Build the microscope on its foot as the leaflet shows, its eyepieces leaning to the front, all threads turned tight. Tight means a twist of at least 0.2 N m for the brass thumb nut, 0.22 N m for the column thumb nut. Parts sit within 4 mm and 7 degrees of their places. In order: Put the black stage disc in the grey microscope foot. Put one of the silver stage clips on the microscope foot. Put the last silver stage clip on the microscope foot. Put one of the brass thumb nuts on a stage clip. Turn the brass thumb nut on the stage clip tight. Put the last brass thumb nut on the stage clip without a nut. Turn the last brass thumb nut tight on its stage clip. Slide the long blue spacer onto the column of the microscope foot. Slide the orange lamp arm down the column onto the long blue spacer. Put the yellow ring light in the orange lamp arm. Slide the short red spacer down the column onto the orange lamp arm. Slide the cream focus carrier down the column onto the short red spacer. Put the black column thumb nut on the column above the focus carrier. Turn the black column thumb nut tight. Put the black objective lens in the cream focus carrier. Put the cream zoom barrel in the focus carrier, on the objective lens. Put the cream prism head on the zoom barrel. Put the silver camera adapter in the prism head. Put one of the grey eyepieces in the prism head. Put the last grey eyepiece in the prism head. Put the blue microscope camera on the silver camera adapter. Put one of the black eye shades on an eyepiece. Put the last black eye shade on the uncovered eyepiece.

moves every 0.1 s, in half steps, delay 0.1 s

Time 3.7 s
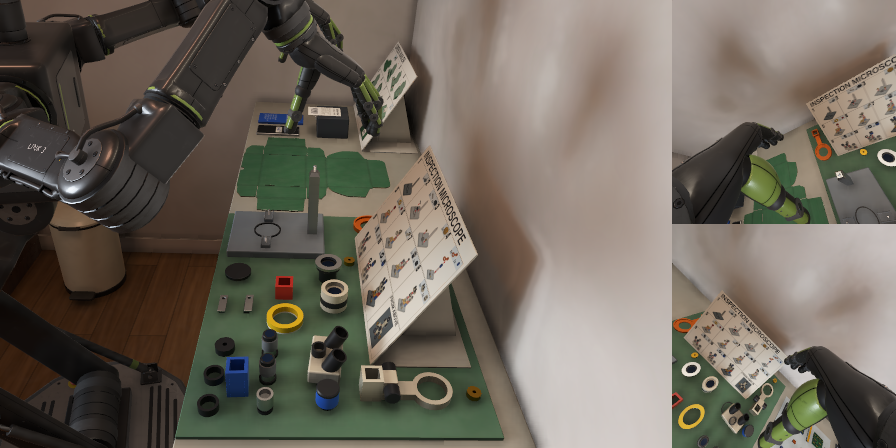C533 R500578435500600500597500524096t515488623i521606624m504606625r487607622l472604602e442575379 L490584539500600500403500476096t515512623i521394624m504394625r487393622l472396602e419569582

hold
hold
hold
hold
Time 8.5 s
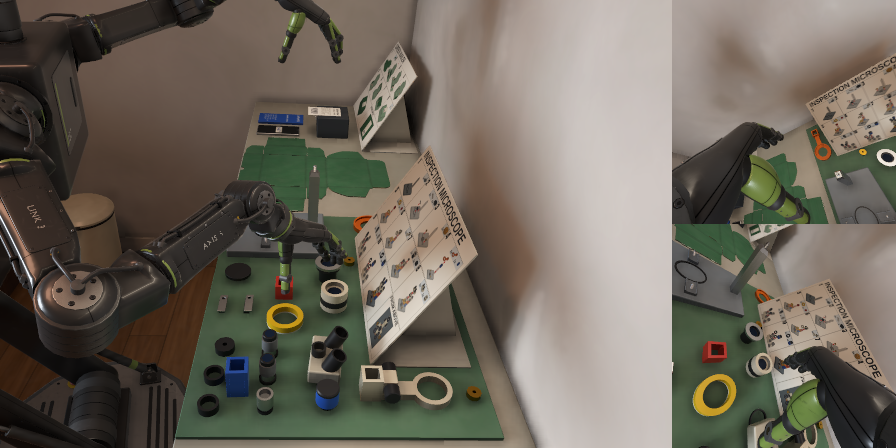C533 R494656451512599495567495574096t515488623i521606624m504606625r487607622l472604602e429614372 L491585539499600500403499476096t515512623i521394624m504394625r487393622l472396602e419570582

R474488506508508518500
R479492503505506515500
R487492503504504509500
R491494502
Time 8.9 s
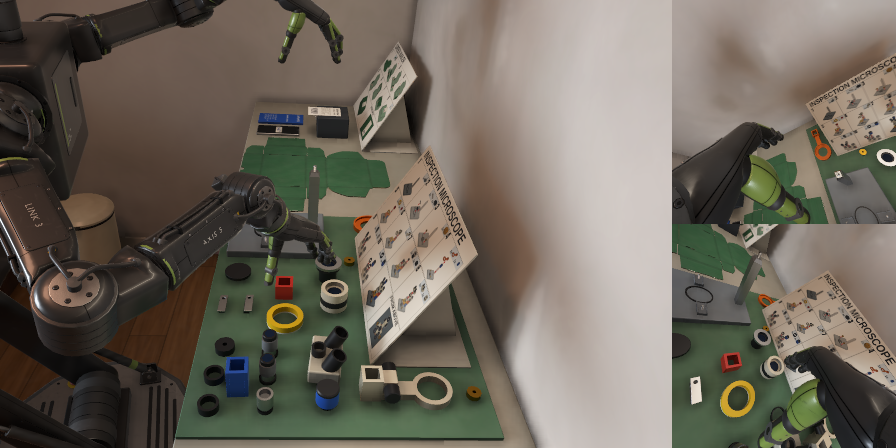C533 R489655451501600500571500570096t515488623i521606624m504606625r487607622l472604602e429614371 L491585539499600500403499476096t515512623i521394624m504394625r487393622l472396602e419569582

R495496503500500502500
R498498501
hold
hold
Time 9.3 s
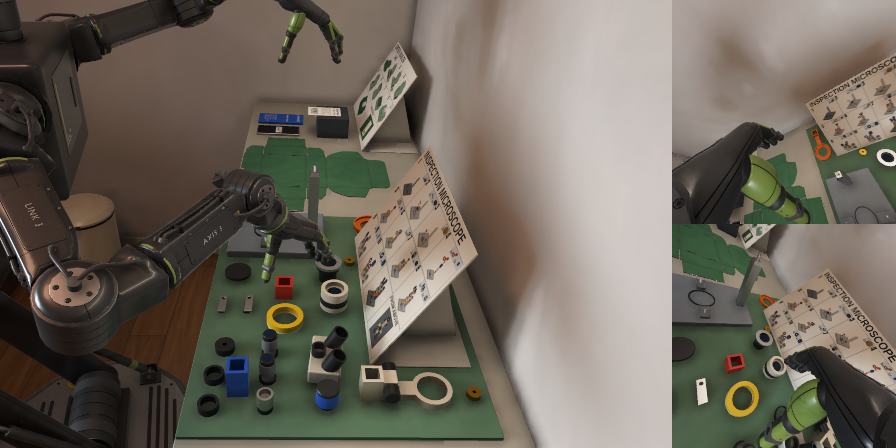C533 R489654452500600500571500570096t515488623i521606624m504606625r487607622l472604602e429614372 L491585539499600500403499476096t515512623i521394624m504394625r487393622l472396602e419569582

hold
hold
R496496501
R495494503
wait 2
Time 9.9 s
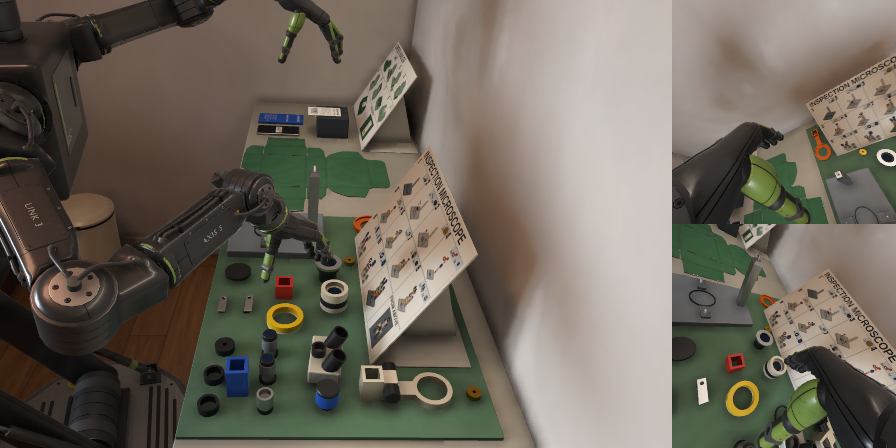C533 R488654452500600500571500570096t515488623i521606624m504606625r487607622l472604602e429614372 L491585539499600500403499476096t515512623i521394624m504394625r487393622l472396602e419569582

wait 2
Rr500497501
Ri501500500m501500500r500476499l501488505
Ri502500500m502500500r501442481l504457504
Rr502439455l507437481
Ri502500500r503460449l506449456
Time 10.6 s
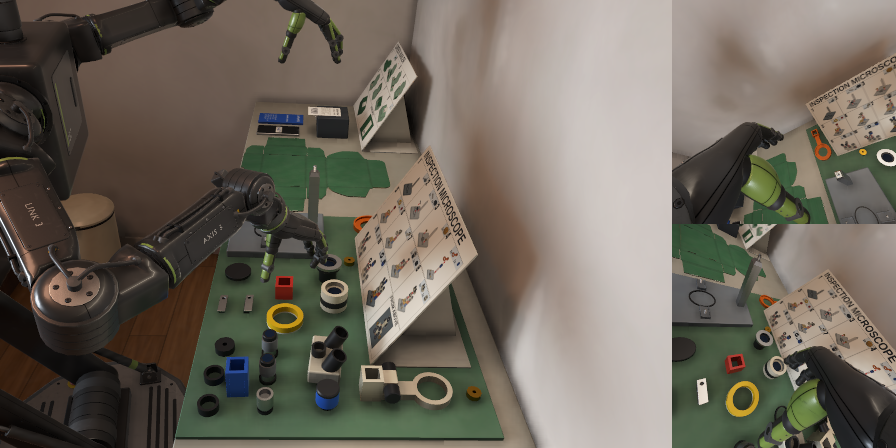C533 R488654452500600500571500570096t515488623i523606624m506606625r489544592l477549598e429614372 L491585539499600500403499476096t515512623i521394624m504394625r487393622l472396602e419569582

Rl503476456
Rr501499487l500498474
Rr500499496l500500494
R492502506t500508501i500489501m500492500r500501496l500501497 L496502509500504500500
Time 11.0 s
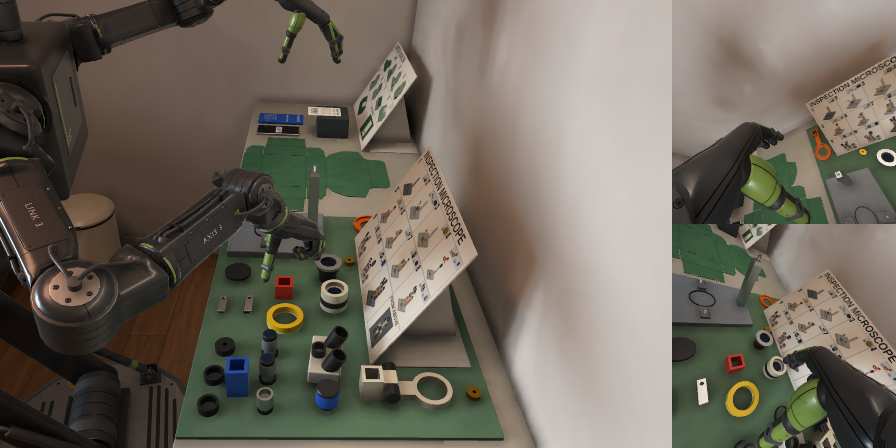C533 R488654452500600500571500570096t515488623i524605624m506606625r490539569l478539562e429614372 L491585539499600500403499476096t515512623i521394624m504394625r487393622l472396602e419569582

R480512522t500512501i500485501m500488500 L489516528500518498500
R464522541500498500500t500514501m500488500 L483532554499536494500
R449534562t500505500i500496500m500495500 L475548580498552491500
R437542576500498498500t500504500i500499500m500495500 L472560596498562491500
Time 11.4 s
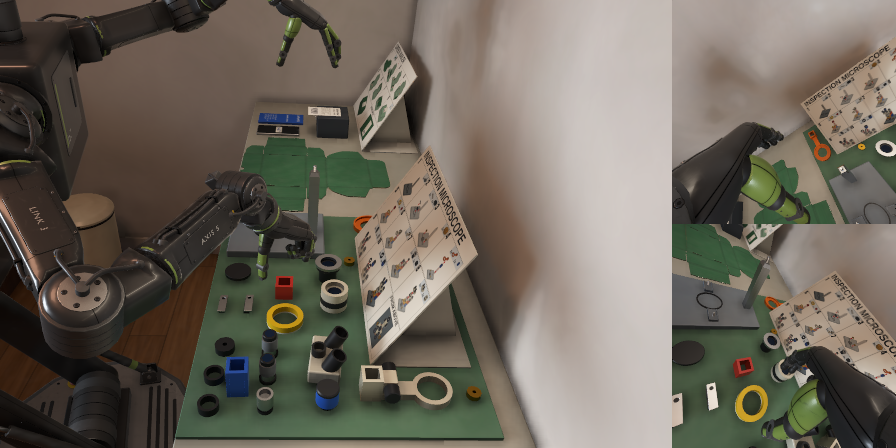C533 R482659459500600500571500571076t515501624i524591625m506594625r490540566l478539560e430618375 L489591549502600500400502500096t515512623i521394624m504394625r487393622l472396602e411578593

R432546583500498498500t500505500i500497500m500497500l501500499 L470566602498568489500
R430548580500498500500t500502500i500499500m500499500l501500500 L472566602496570489500
R430548580500498500500i500501500m500499500 L472564602496570491500
R432548579 L473564598496570491500
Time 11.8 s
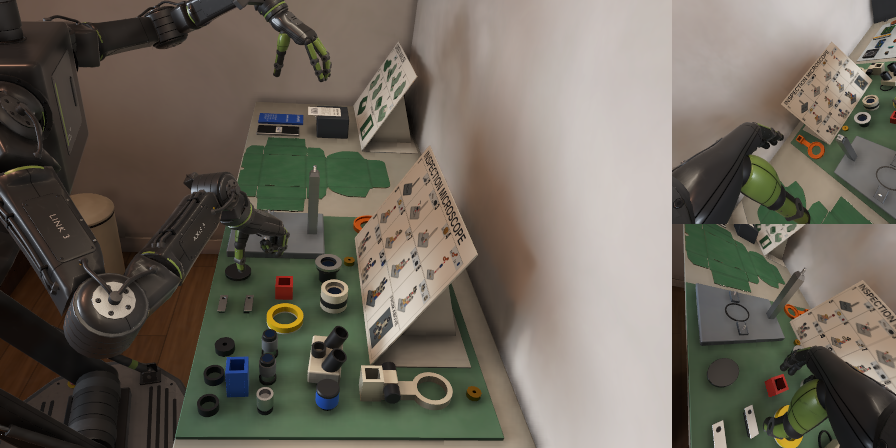C533 R467670478500600500569500572072t515504624i524590626m506592625r490540566l479539560e432631386 L483606571508599494413510549096t515512623i521394624m504394625r487393622l472396602e395592606

R438548572500498498500i500501500e501552560 L474562593496566491500
R448548558 L479556583496560493500
R468544534500498500500 L484540562497546495500
R485536513 L487526538499532498500
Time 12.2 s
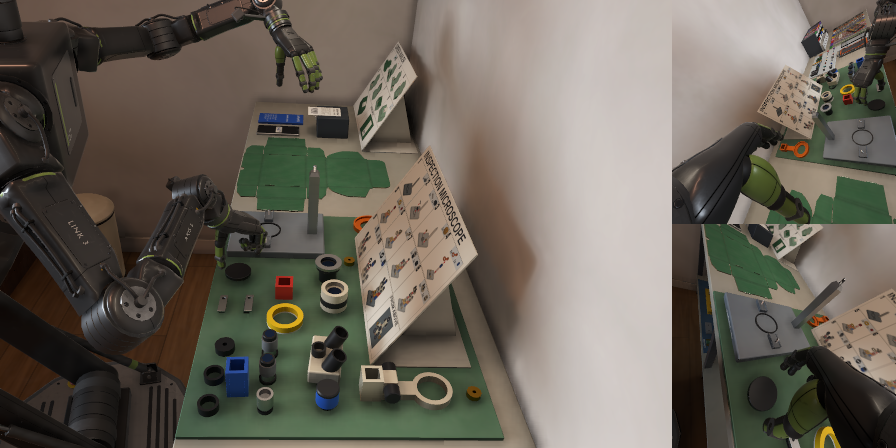C533 R457681491500600500568500573073t515503624i524591625m506591625r490540566l479539560e431641396 L479618590509598485444518581096t515512623i521394624m504394625r487393622l472396602e394598606

R496518501 L492510515500516498500
R499504498
hold
R499498498 L499498498
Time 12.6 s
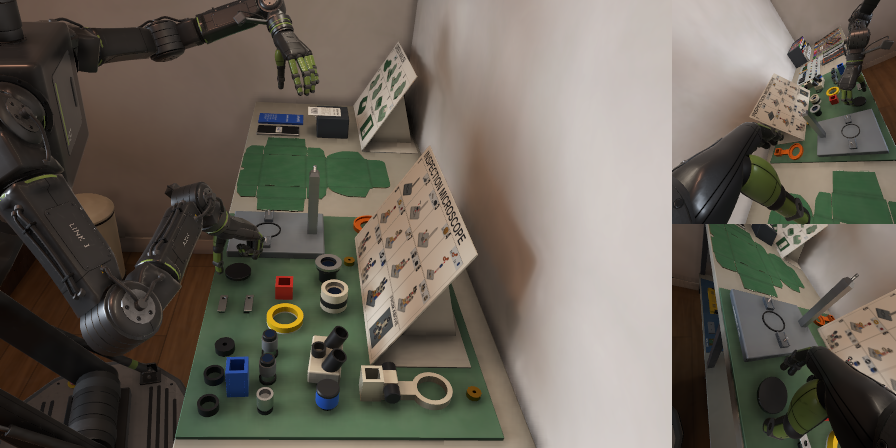C533 R457683491500600500568500573073t515503624i524591625m506591625r490540566l479539560e430642397 L478619591509598485448518583096t515512623i521394624m504394625r487393622l472396602e395598605

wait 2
R501498496 L499496496
R501498494
L497496495
hold
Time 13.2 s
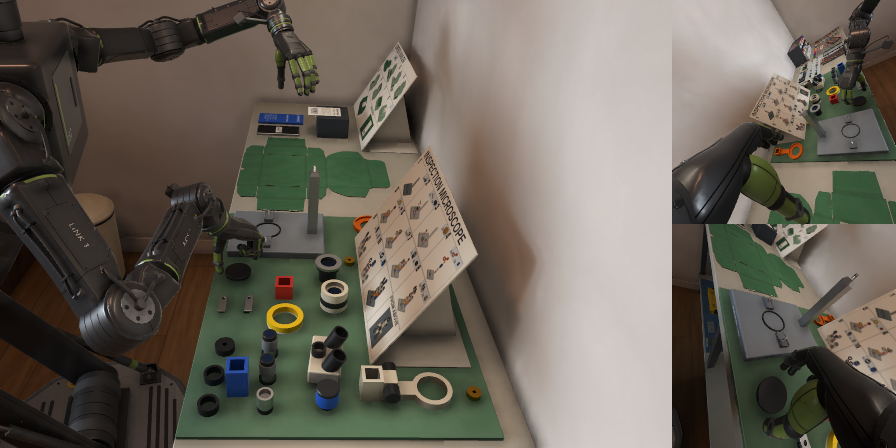C533 R457683490500600500568500573073t515503624i524591625m506591625r490540566l479539560e430641396 L478619591509598485448518583096t515512623i521394624m504394625r487393622l472396602e395598605

hold
R500514500
R501528502502500499500
R500532502
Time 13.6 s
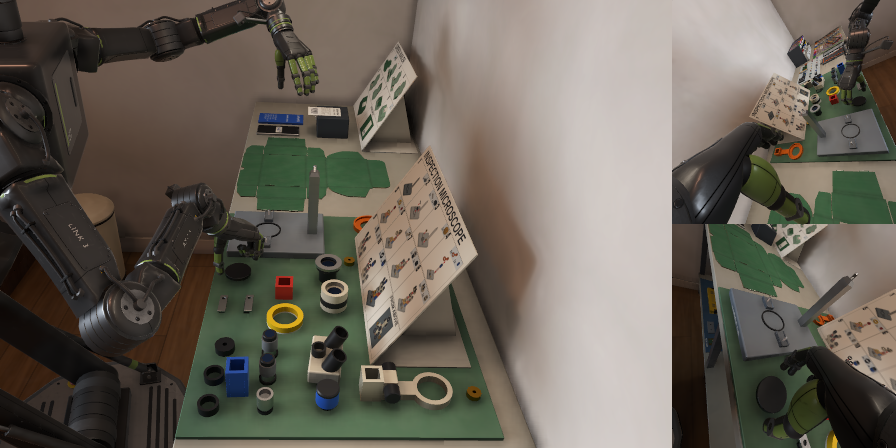C533 R457686491501600500568499573073t515503624i524591625m506591625r490540566l479539560e429642396 L478619591509598485448518583096t515512623i521394624m504394625r487393622l472396602e395598605

R498526500
R499514498
hold
hold
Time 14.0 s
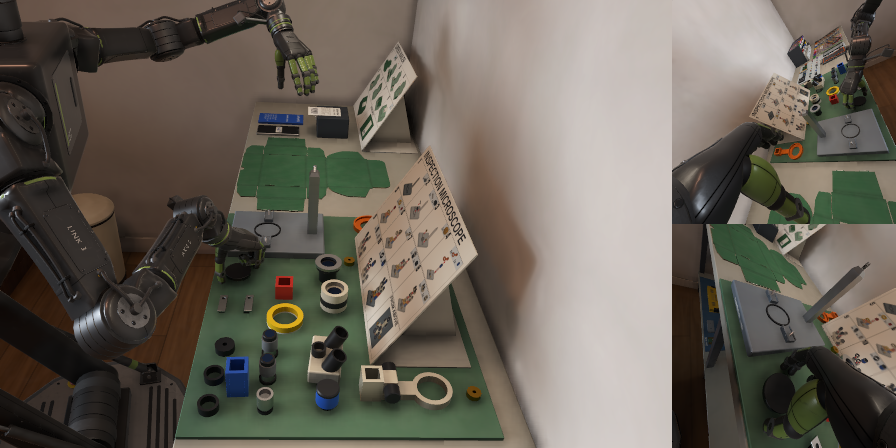C533 R457690491501600501568499573073t515503624i524591625m506591625r490540566l479539560e427644397 L478619591509598485448518583096t515512623i521394624m504394625r487393622l472396602e395598605

Rt500506500i500495500m501494500
Rt500512500i500488500m501488500
Rt500512500m500488500
Rt500510500i500489500m500490500
Rt500503500i499500500m500499500l500500499
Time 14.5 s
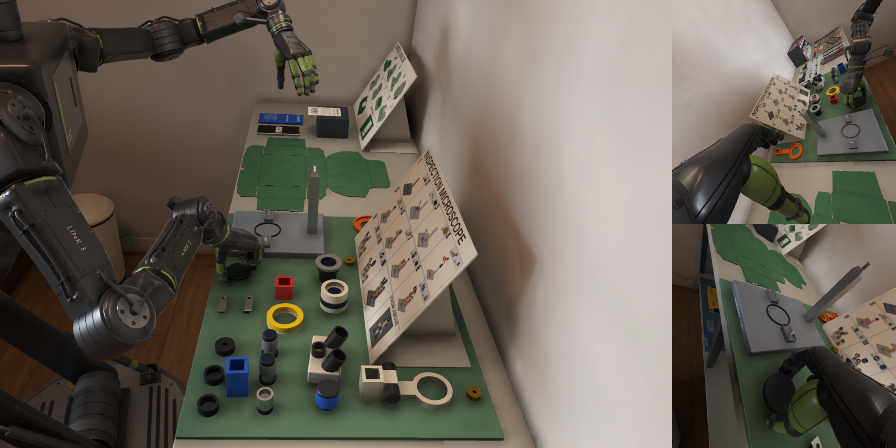C533 R457690491501600501568499573054t515512624i524581626m506581626r490540566l479539560e427644396 L478619591509598485448518583096t515512623i521394624m504394625r487393622l472396602e395598605

Rt500509499i499499500m500498499r500500497l500500497
Rt501515498i499497499m500496498
Ri500495499m500494498r500500497
Rt501514498i500491499m500491498r500500497l501500497
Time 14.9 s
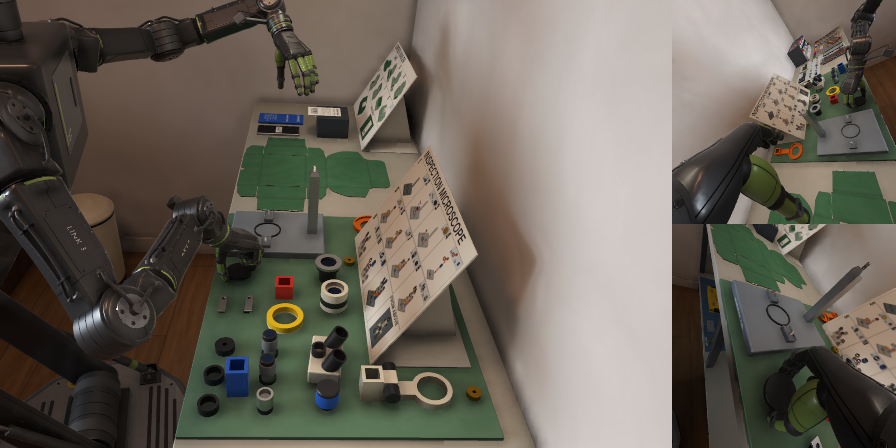C533 R457690491501600501568499573052t515514624i524581625m506581625r490540563l479539557e427643396 L478619591509598485448518583096t515512623i521394624m504394625r487393622l472396602e395598605

Rr500500497
Rr500500497
Rr500500497l500500498
hold
R499494498r500501498l500500498
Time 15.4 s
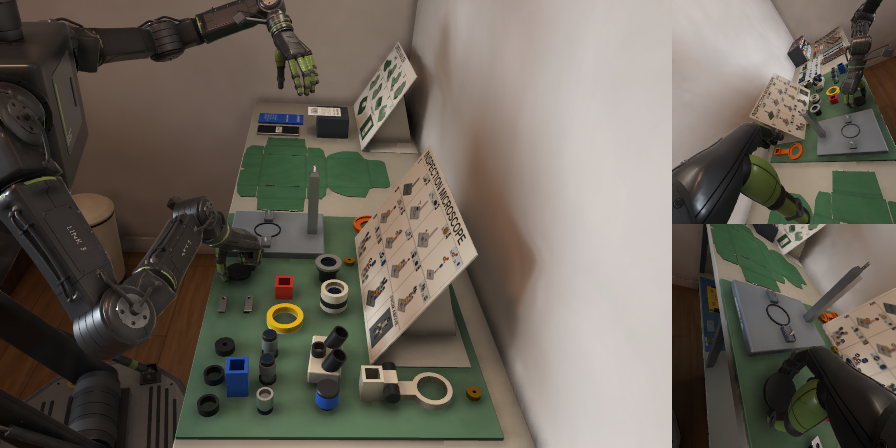C533 R457690491501600501568499573052t515514624i524580625m507580625r491540559l479539554e427643396 L478619591509598485448518583096t515512623i521394624m504394625r487393622l472396602e395598605

R500472498
R501446502
R504428517r499501499l500501499
R510424537
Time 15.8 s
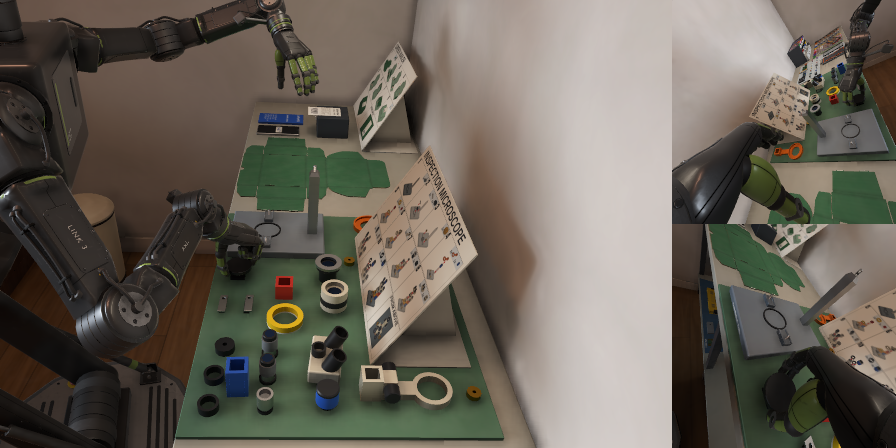C533 R458680492501600501568499573052t515514624i524580625m507580625r490541558l479540552e431642398 L478619591509598485448518583096t515512623i521394624m504394625r487393622l472396602e395598605

R519430568500500502500
R527442595i499493499r500501499l500501499e554488605
R531470612500500502500
R532500616
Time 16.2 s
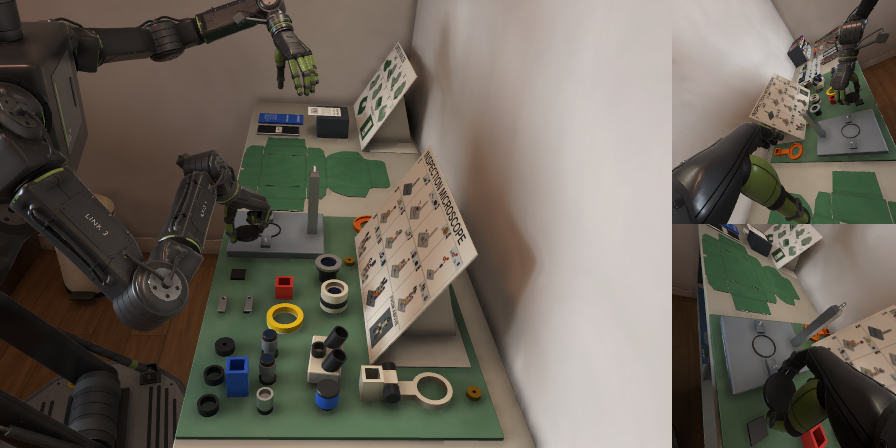C533 R463669508500600501568500573052t515514624i524580625m507580625r490542557l478541551e441640419 L478619591509598485448518583096t515512623i521394624m504394625r487393622l472396602e395598605

R527536603500500500500r500501499l500501500
R520562581500500500500
R511566548
R506554518
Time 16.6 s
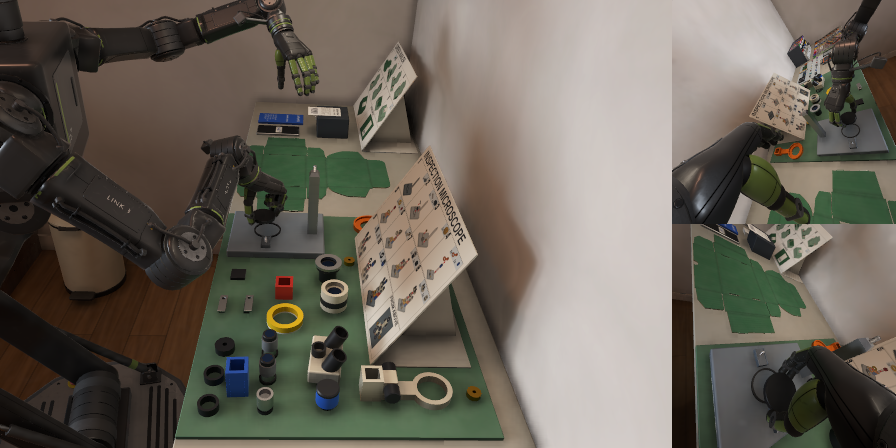C533 R468678529498600499568502573052t515514624i524580625m507580625r490543556l478542551e440641436 L478619591509598485448518583096t515512623i521394624m504394625r487393622l472396602e395598605

R500532500
R499510498
hold
hold
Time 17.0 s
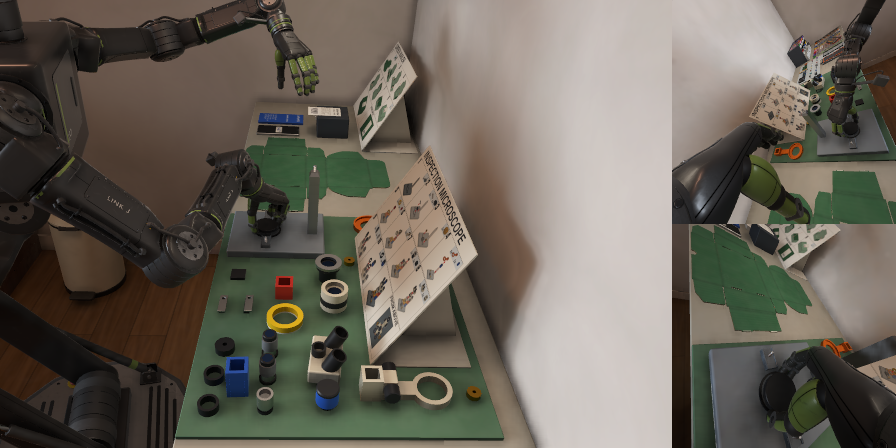C533 R469684530499600500568501573052t515514624i524580625m507580625r490543556l478542551e439643437 L478619591509598485448518583096t515512623i521394624m504394625r487393622l472396602e395598605

hold
R500502498500500498500
R502504499501500496500
R502506500
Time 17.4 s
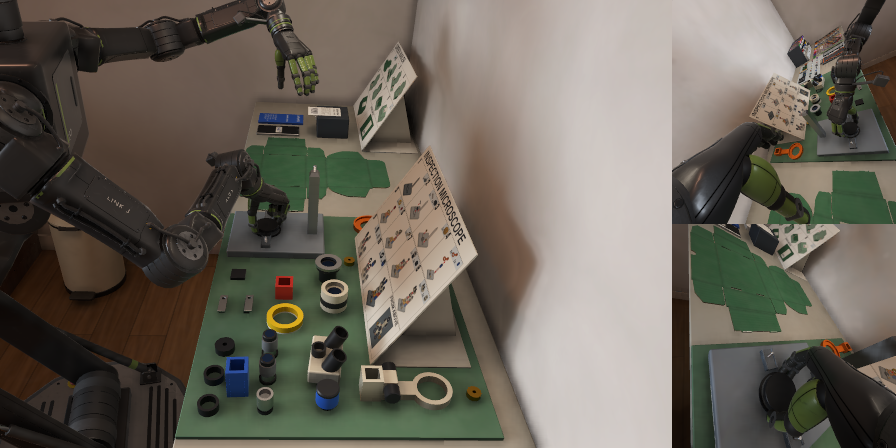C533 R469684530500600500568500573052t515514624i524580625m507580625r490543556l478542551e439643437 L478619591509598485448518583096t515512623i521394624m504394625r487393622l472396602e395598605

R500508500
R499498498
hold
hold
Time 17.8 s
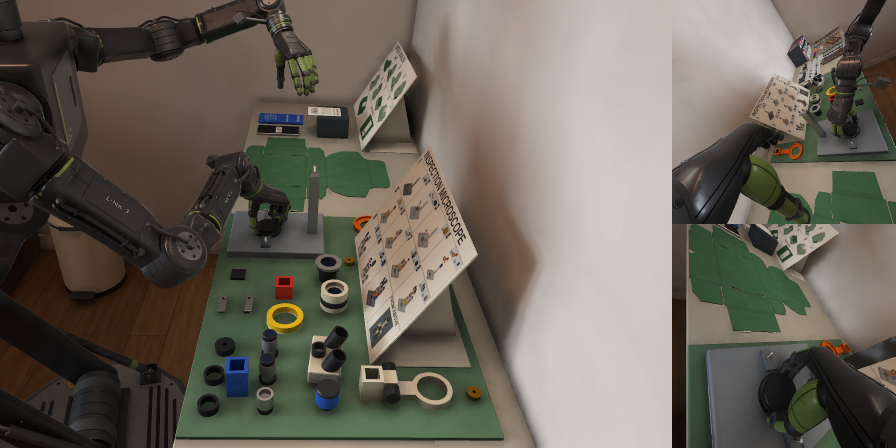C533 R469684531501600500568499573052t515513624i524580625m507580625r490543556l478542551e439643437 L478619591509598485448518583096t515512623i521394624m504394625r487393622l472396602e395598605

hold
Rt500516498m500493500
hold
R499498498
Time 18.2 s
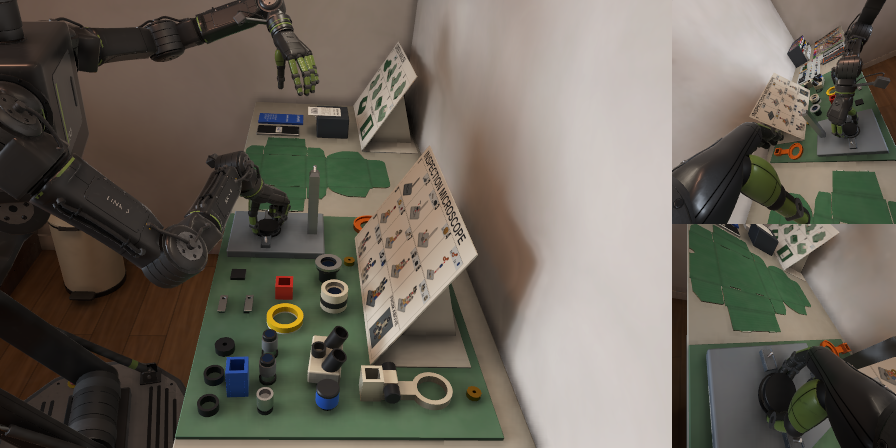C533 R469684531501600500568499573052t515513624i524580625m507580625r490543556l478542551e439643437 L478619591509598485448518583096t515512623i521394624m504394625r487393622l472396602e395598605

R499496498
R499494498
R500492498
hold
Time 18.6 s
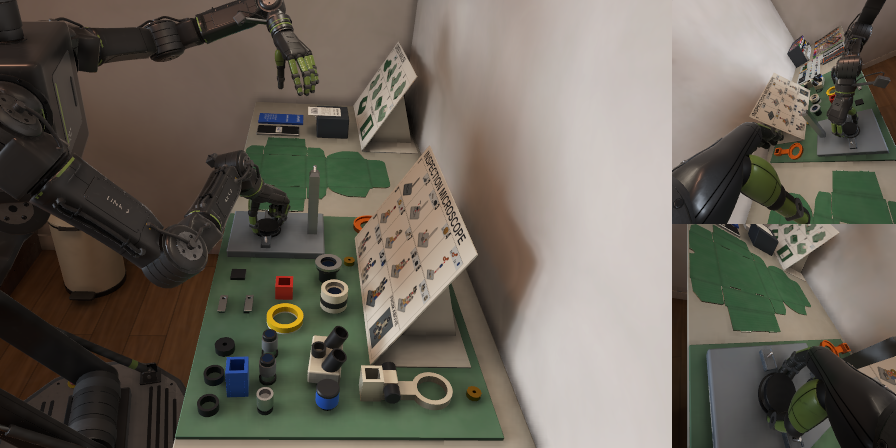C533 R470684531501600500568500573052t515513624i524580625m507580626r490543556l478542551e439643437 L478619591509598485448518583096t515512623i521394624m504394625r487393622l472396602e395598605

hold
hold
hold
R498498500
R498500500499500498500
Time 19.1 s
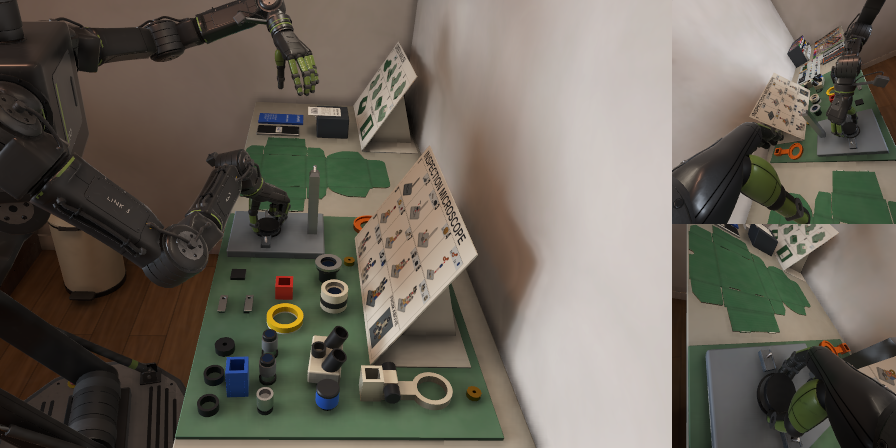C533 R470684531501600500568499573052t515513624i524580625m507580626r490543556l478542551e439643437 L478619591509598485448518583096t515512623i521394624m504394625r487393622l472396602e395598605

R496502499499500496500
R496502499497500495500
R496502499497498495500
R498502500
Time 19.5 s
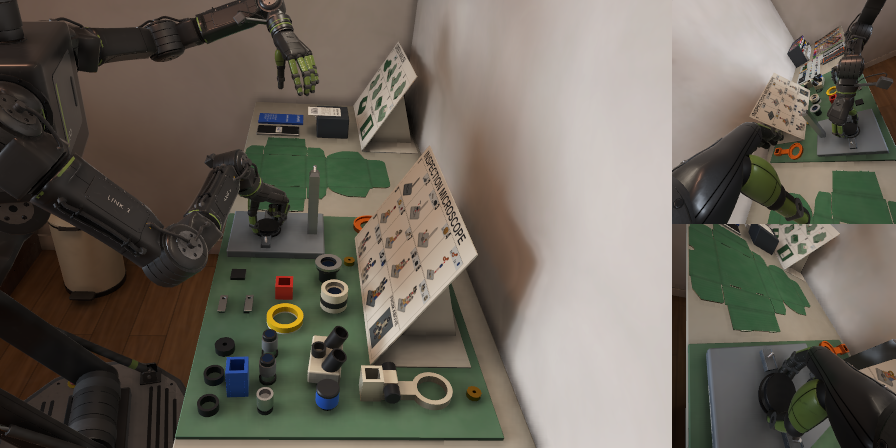C533 R469684531504600498568499573052t515513624i524580625m507580626r490543556l478542551e439643438 L478619591509598485448518583096t515512623i521394624m504394625r487393622l472396602e395598605

R499506498499500498500
R499498498500500500500
hold
hold
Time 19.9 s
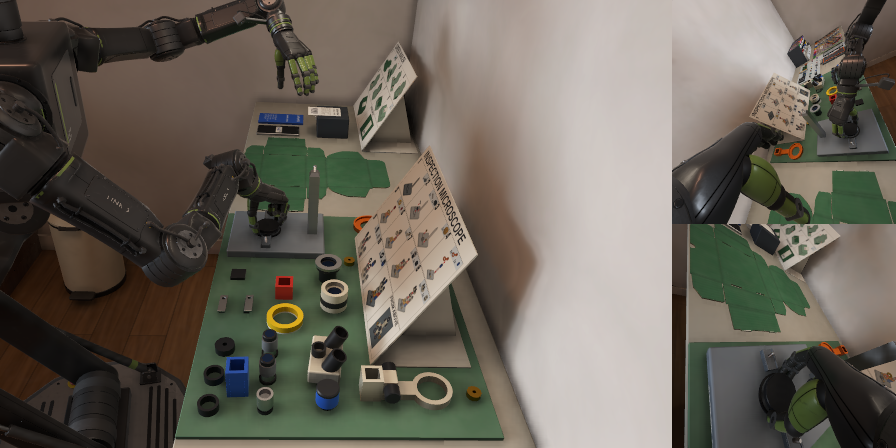C533 R469684531505600498568498574052t515513624i524580625m507580626r490543556l478542551e439643438 L478619591509598485448518583096t515512623i521394624m504394625r487393622l472396602e395598605

hold
hold
Rt502516498i499494500m499492498
R499496498
R499494498498500500500
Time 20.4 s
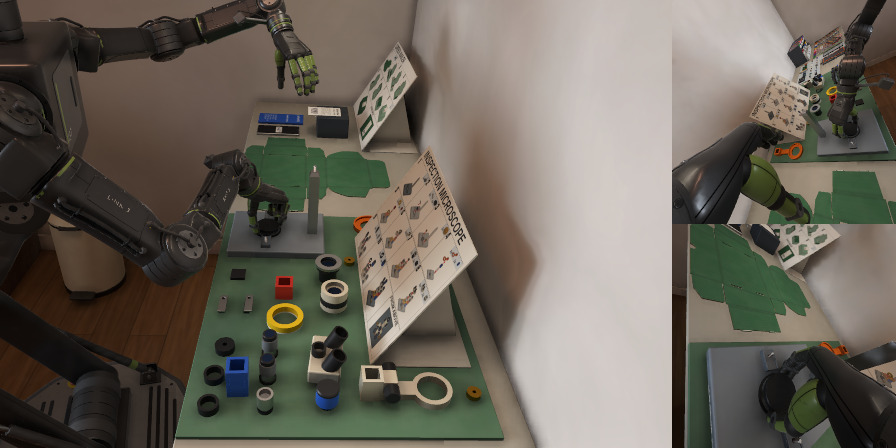C533 R469684531504600498568499574052t515513624i523580625m506580625r490543556l478542551e439643438 L478619591509598485448518583096t515512623i521394624m504394625r487393622l472396602e395598605

R499492498
hold
hold
R499496498
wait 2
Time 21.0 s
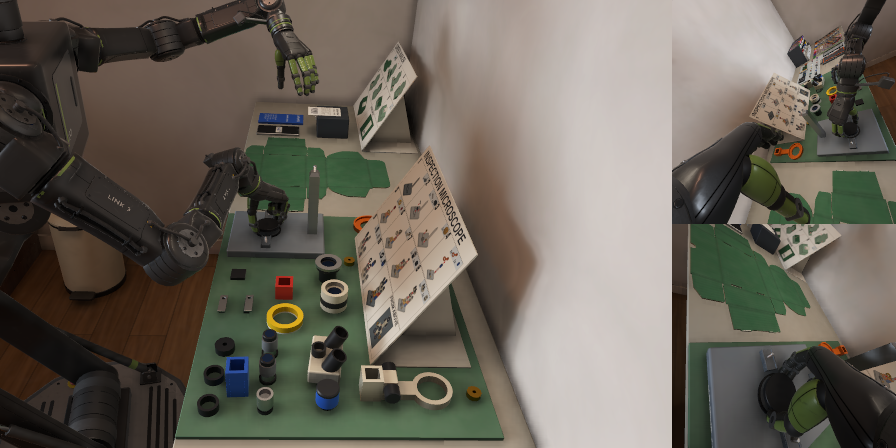C533 R469684531505600497568499574052t516513624i523580625m506580625r490543556l478542551e439642438 L478619591509598485448518583096t515512623i521394624m504394625r487393622l472396602e395598605

hold
R499498498502500500500
R499500498504502501500
R500502498503502503500t500516498
R501504496503500503500
R499504496503500503500
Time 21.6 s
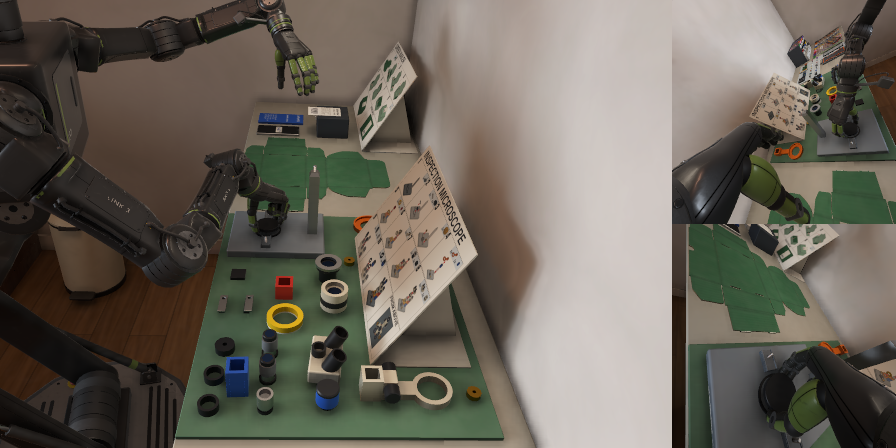C533 R470684531503600499568498573052t515513624i523580625m506580625r490543556l478542551e438643437 L478619591509598485448518583096t515512623i521394624m504394625r487393622l472396602e395598605

R499506498
R499508498
R499512498
R499498498
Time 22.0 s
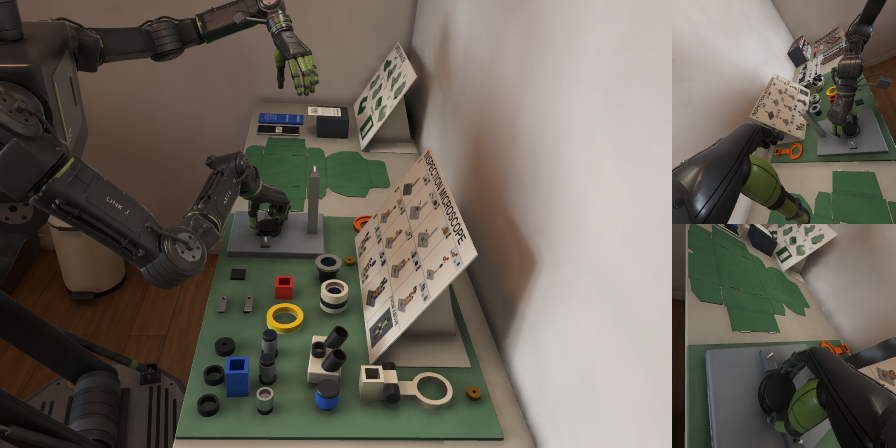C533 R470685531503600501568497573052t515513624i523580625m506579624r490543556l478542551e438643437 L478619591509598485448518583096t515512623i521394624m504394625r487393622l472396602e395598605

Rt500516498m501494499
hold
R499498498
hold
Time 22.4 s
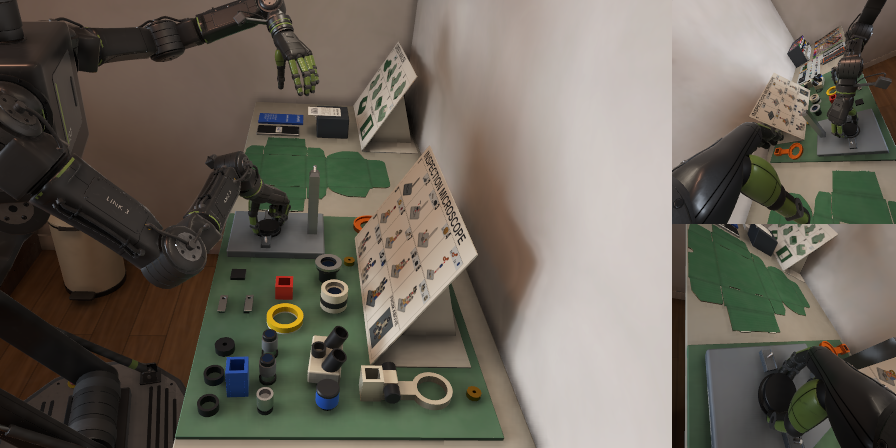C533 R470685531502600500568498573052t515513624i523580625m506580625r490543556l478542551e438643437 L478619591509598485448518583096t515512623i521394624m504394625r487393622l472396602e395598605

hold
R497494495
R499492496
R499492498
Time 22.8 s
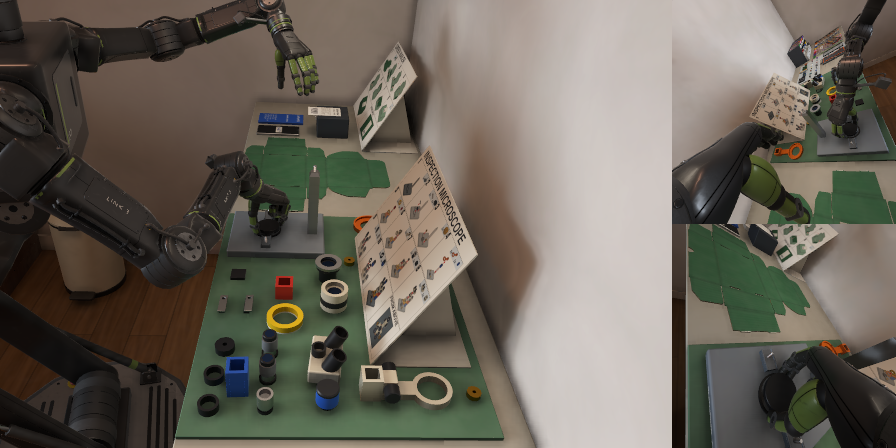C533 R469684531502600500568498573052t514513624i523580625m507580625r490543556l478542551e438643437 L478619591509598485448518583096t515512623i521394624m504394625r487393622l472396602e395598605

hold
hold
hold
R500498498502500500500
R500500498501500502500
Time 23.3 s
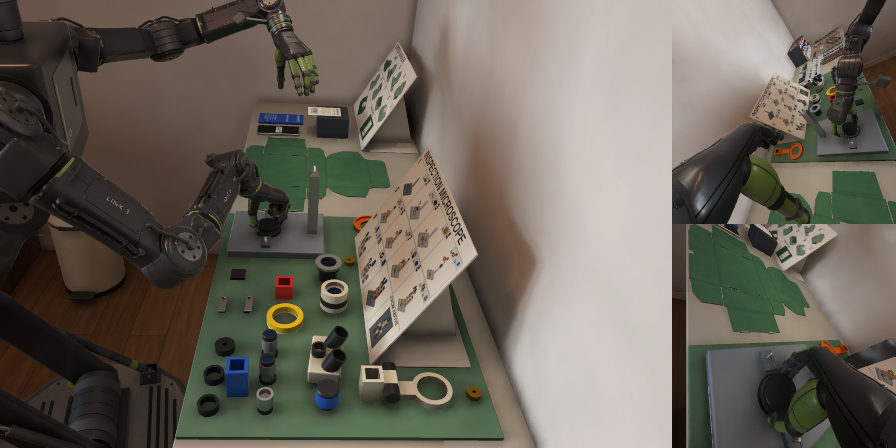C533 R469684531502600500568498573052t514513624i523580625m507580625r490543556l478542551e438643437 L478619591509598485448518583096t515512623i521394624m504394625r487393622l472396602e395598605

R499502496503500505500
R499502498503498505500
R499504498
R499504498501500502500
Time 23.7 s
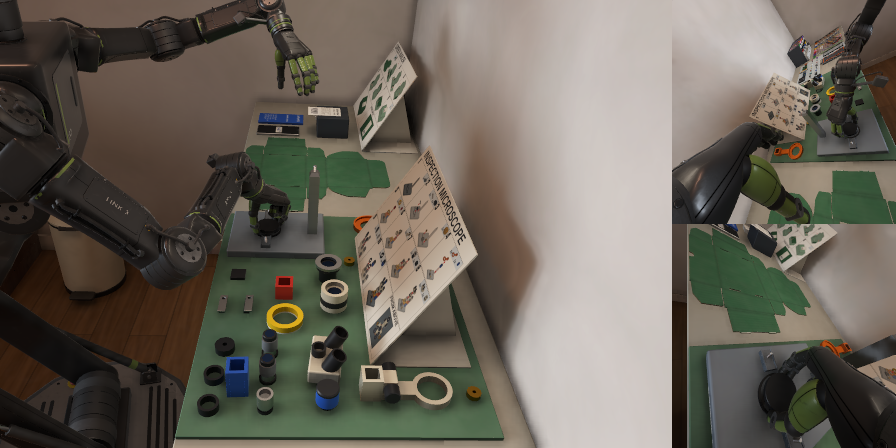C533 R470684531499600502568499573052t514513624i523580625m507580624r490543556l478542551e438643436 L478619591509598485448518583096t515512623i521394624m504394625r487393622l472396602e395598605

R499508498
R497512497
R499498498500500500500
hold
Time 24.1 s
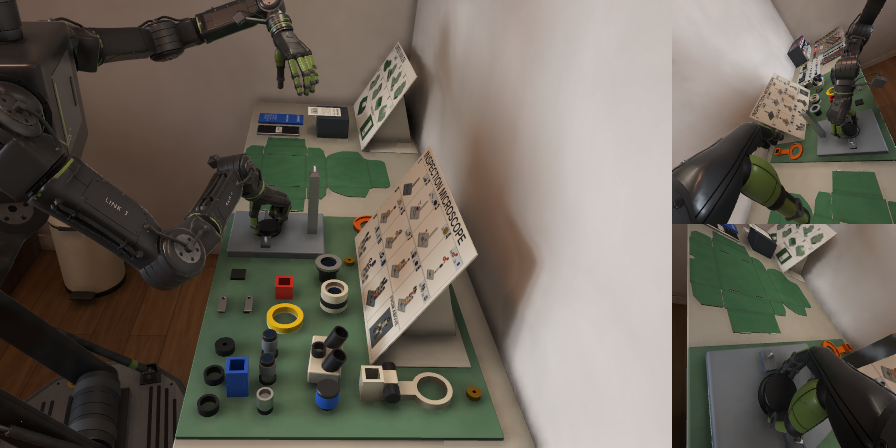C533 R470685531499600503568498573052t514513624i523580625m506580624r490543556l478542551e438644436 L478619591509598485448518583096t515512623i521394624m504394625r487393622l472396602e395598605

hold
hold
hold
Rt502515498m500492499
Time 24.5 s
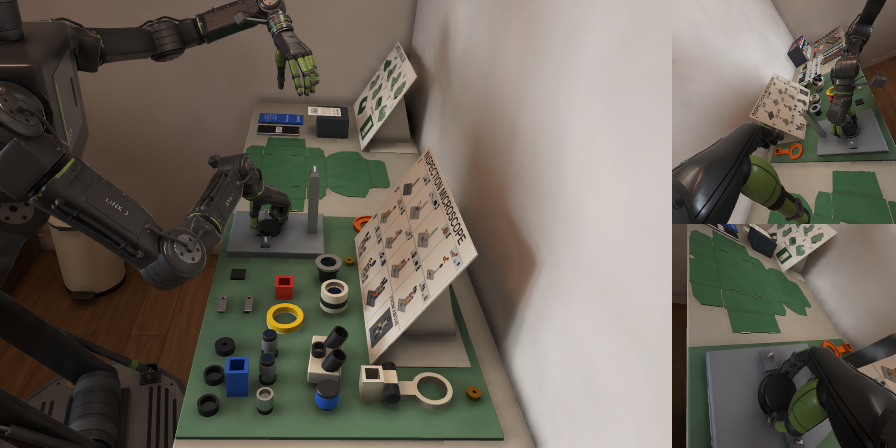C533 R470685531499600503568499573052t514513624i523580625m507580624r490543556l478542551e438644436 L478619591509598485448518583096t515512623i521394624m504394625r487393622l472396602e395598605

hold
R497496497
R497492497
hold
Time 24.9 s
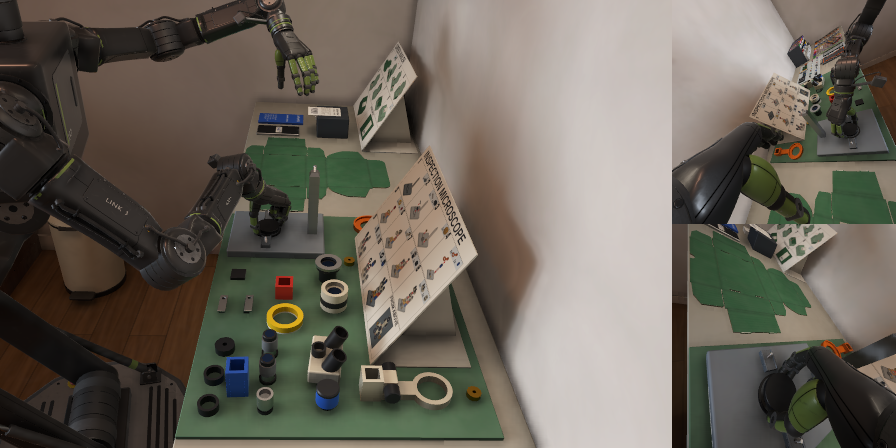C533 R470684531499600503568499573052t515514624i523580625m507581625r490543556l478542551e438644436 L478619591509598485448518583096t515512623i521394624m504394625r487393622l472396602e395598605

R499494498
hold
hold
hold
R498498500498500500500
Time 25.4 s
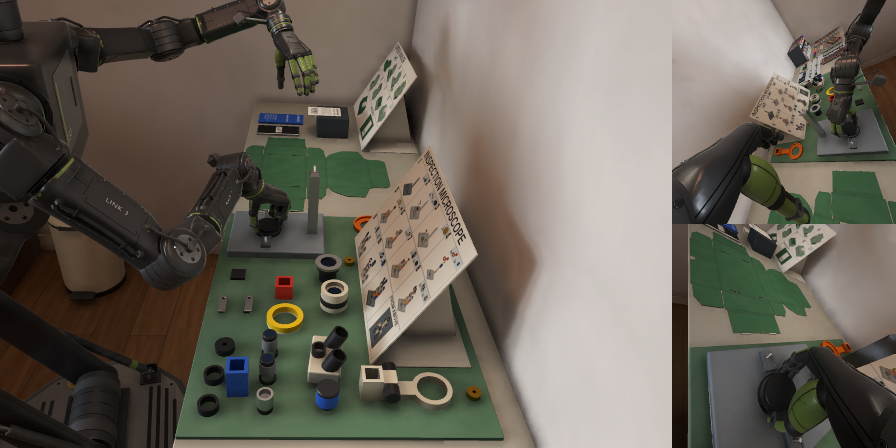C533 R470684531499600503568499573052t515514624i523580625m507580625r490543556l478542551e438643436 L478619591509598485448518583096t515512623i521394624m504394625r487393622l472396602e395598605

R498500500497500497500
R497504497
R497508497
R499508498
